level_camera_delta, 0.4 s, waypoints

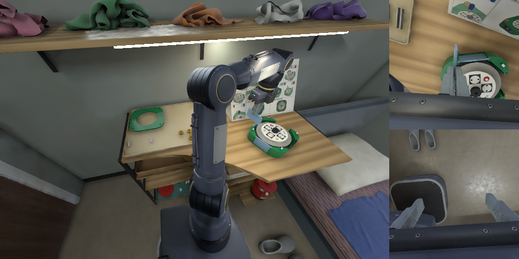R 420 467 -350, 0 100 0, 20 0 -98, 110. L 285 388 473, 0 100 0, 90 0 44, 3. Base. Head 78 47. Camera 1309, 0 73 68, 100 0 0

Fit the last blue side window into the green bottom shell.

R500500500 L662501503500478500497 B500500500 E500500
